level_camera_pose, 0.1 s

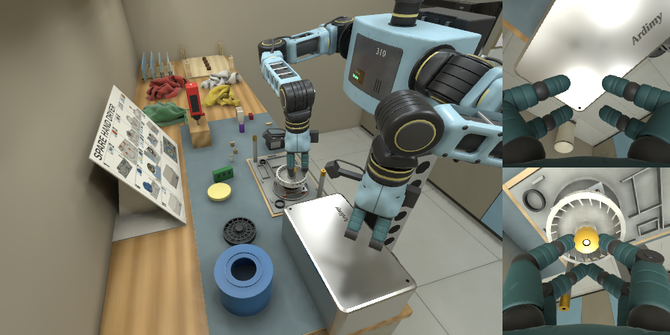R 119 482 603, 10 100 -1, 15 -1 99, 20, tips 19 -17 130, 19 18 131, -19 6 126, -19 -4 126. L 194 396 311, 0 100 1, 53 0 85, 28, tips 19 22 110, 19 -22 109, -19 -22 109, -19 22 109. Base. Camera 1440, -2 62 79, 100 3 0
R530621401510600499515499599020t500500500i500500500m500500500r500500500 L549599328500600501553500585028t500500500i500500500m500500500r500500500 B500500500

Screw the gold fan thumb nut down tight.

R530620400509600497526500596004t500518492i500471486m500485492r500514492 Lt500501500
